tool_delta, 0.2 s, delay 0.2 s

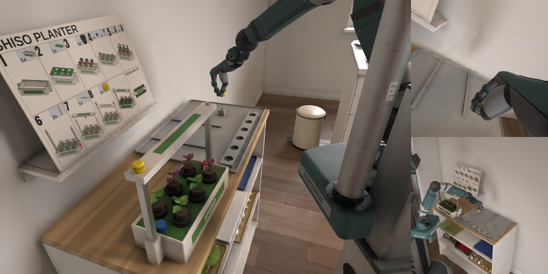R 40 384 989, 0 100 1, -68 -1 73, 1, tips 16 38 123, 21 47 124, 4 60 125. Base. Camera 1438, -2 51 86, 100 4 0

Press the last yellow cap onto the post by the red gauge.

R572447458500500485499t501514495i499493497m501493497 B500500500
